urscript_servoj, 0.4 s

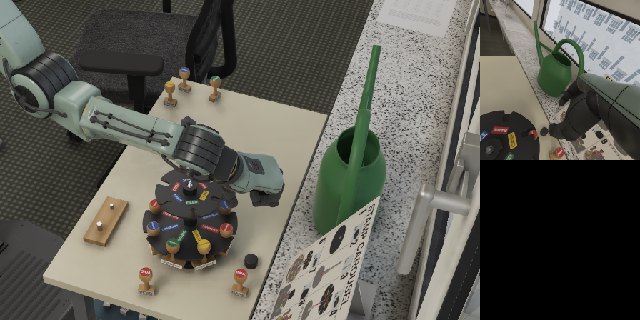R joints 3 37 62 35 -83 -46, 735 97 937, -15 14 -98, 69 73 0, 29, tips 19 23 149, 19 90 150, 8 52 89, -13 48 80. Torso joints 724. Camera 1156 -827 2032, -31 64 -70, 88 47 4
servoj([0.0609, 0.6507, 1.0880, 0.6089, -1.4439, -0.7952])
rq_move(190)
set_thumb([0.019, 0.023, 0.149])
set_index([0.019, 0.090, 0.150])
set_middle([0.008, 0.052, 0.089])
set_ring([-0.013, 0.048, 0.080])
set_torso([0.724])

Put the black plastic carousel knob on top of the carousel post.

servoj([0.0585, 0.7277, 0.9137, 0.6298, -1.3934, -0.8933])
set_thumb([0.019, 0.022, 0.149])
set_ring([-0.013, 0.049, 0.080])
